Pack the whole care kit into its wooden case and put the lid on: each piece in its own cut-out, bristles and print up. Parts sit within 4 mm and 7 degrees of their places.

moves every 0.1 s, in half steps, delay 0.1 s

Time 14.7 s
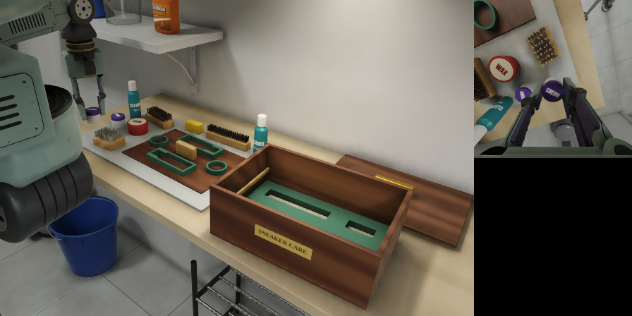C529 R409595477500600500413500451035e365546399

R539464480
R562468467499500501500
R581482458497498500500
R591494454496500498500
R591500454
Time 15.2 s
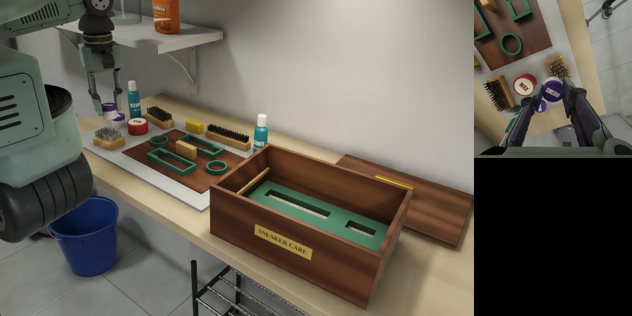C529 R424589469500600499413500450035e367542400

R592504452496500496500
R591506451496500496500
R589506452494500497500e527488526
R591504454494500497500
R592506452494500497500
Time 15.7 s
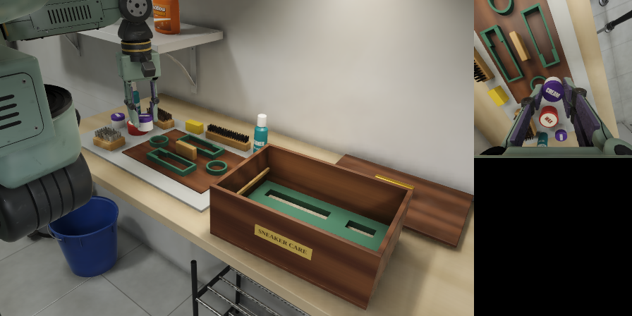C529 R450590456502600496413500451035e374539406

R591506454496500496500
R591506454496500496500
R589504452
R588506454497500497500
R587508455497500497500
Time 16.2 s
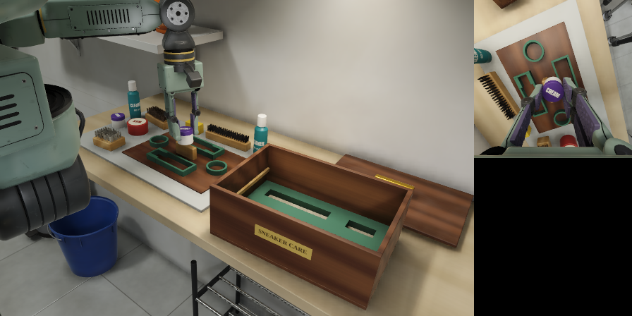C529 R475592443504600493413500450035e386537416

R576512462e554490529
R559514470
R535518481
R513522493
R500516500
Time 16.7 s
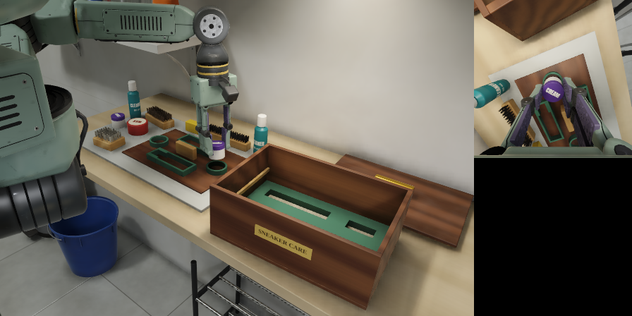C529 R491596435505600492413500450035e399535424

R500508500
R500502500
hold
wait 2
R499506501
R499512501
